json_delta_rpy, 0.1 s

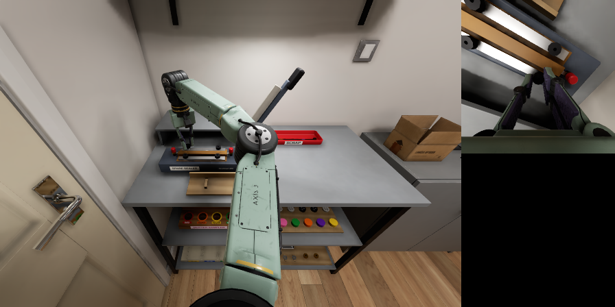R 830 189 99, 0 0 -100, -47 88 0, 20. Base. Head 0 38. Camera 242 1 509, 78 1 -62, 1 -100 0

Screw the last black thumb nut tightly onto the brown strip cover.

{"arm": {"position": {"x": 0.0, "y": 0.0, "z": -1.9}, "grip": 0.12}}
